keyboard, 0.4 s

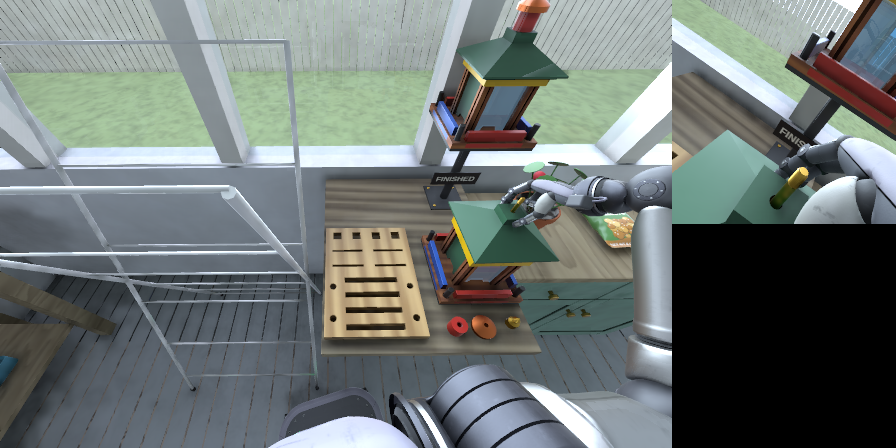R 373 394 348, -35 94 2, -2 -3 100, 38, tips 12 14 104, 20 65 105, 5 65 105, -8 36 46. Base. Head -15 51. Camera 1440, 0 78 63, 100 0 0

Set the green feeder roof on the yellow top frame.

> f16 w1 x15
